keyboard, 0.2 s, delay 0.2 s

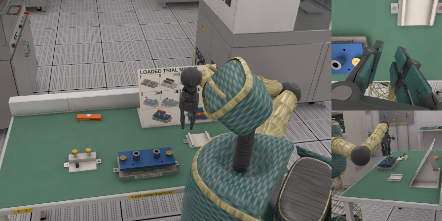R 125 942 1302, 0 100 0, 99 0 -11, 24. Base. Camera 1122, 2 56 83, 100 -3 0

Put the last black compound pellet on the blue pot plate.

> a32 f5 s7 q5
